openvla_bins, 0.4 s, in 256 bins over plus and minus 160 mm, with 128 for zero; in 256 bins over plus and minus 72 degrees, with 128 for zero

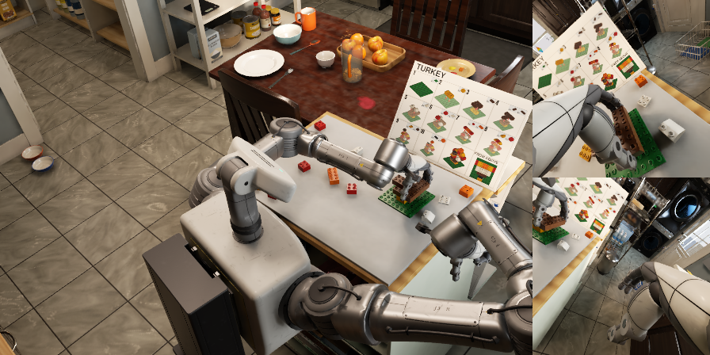R 501 219 1370, 11 73 67, 80 -47 38, 74, tips 11 6 134, 25 96 135, 7 96 135, -11 43 71. L 464 34 1700, 12 72 68, -74 52 -42, 89, tips 10 2 134, 26 -104 135, 7 -104 135, -11 -46 60. Base. Camera 1291, -11 -73 -67

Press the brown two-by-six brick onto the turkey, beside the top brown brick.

128 128 128 128 128 128 184 128 128 128 128 128 128 128 128 128 128 128 128 129 125 124 128 128 128 225 128 157 129 129 112 127 129 114 129 128 128 128 128 128 128
